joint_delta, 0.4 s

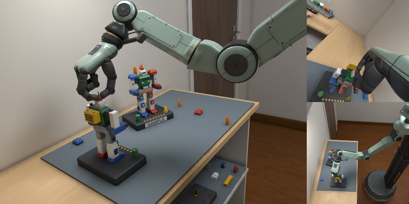R joints -16 44 76 34 -94 -48, 702 310 235, 2 6 -100, 28 96 7, 1, tips 22 40 128, 25 66 131, 8 54 76, -13 52 68. Torso joints 693. Base. Camera 137 724 476, 61 -71 -36, -78 -62 -8

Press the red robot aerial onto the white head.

R499502488498504498499t502511496i501490494m500499501r500500500 B500500500
